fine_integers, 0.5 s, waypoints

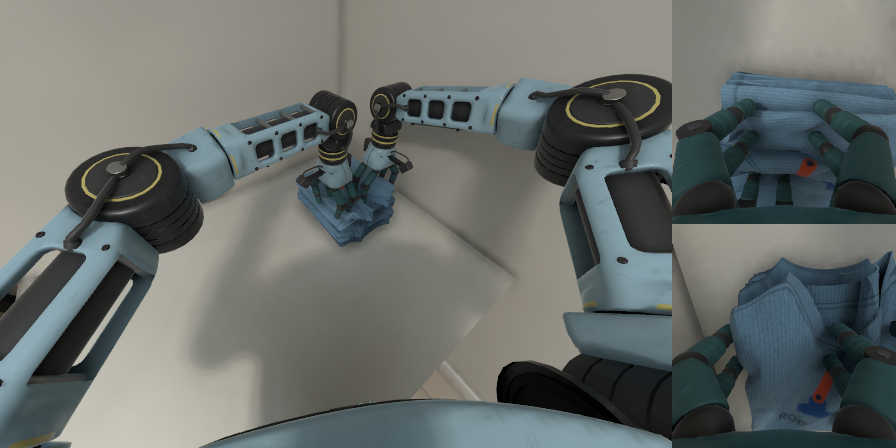R 577 -192 861, -3 6 -100, -47 88 6, 84, tips 18 -50 131, 19 50 131, -19 50 131, -19 -50 131. L 528 -73 870, 0 0 -100, 85 53 0, 54, tips 19 35 131, 19 -35 131, -19 -35 131, -19 35 131. Base. Camera 130 -14 1277, 63 -10 -77, -16 -99 0
57719,-19171,86116,7651,-30323,-946,8415,1842,-4996,13106,1857,5039,13101,-1857,4988,13117,-1857,-4996,13087,52833,-7330,87046,-15246,-27432,1,5366,1865,3498,13105,1857,-3488,13096,-1857,-3484,13106,-1857,3480,13081,0,0,0

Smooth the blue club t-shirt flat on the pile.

57721,-19157,86103,7650,-30321,-924,8407,1844,-5073,13128,1857,5076,13104,-1857,5011,13132,-1857,-5066,13150,52848,-7125,86687,-15482,-27295,-4,5408,1864,3548,13041,1857,-3437,13123,-1857,-3483,13149,-1857,3524,13047,-6,2,0
